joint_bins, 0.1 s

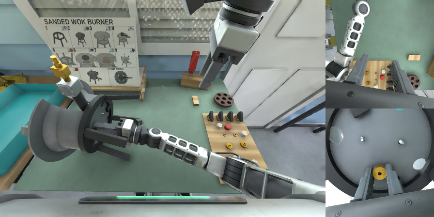R joints 21 5 -68 88 139 -20 -14, 302 235 137, 9 98 19, -19 20 -96, 23. L joints 133 -13 -108 75 135 -86 154, 351 -108 326, 3 14 -99, 98 -22 0, 44. Torso joints 419. Base. Head 0 52. Camera 115 0 497, 62 0 -79, 0 -100 0

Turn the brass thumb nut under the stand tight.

121 125 136 128 110 123 99 89 128 128 128 128 128 128 128 102 128 128 128 128 128 128
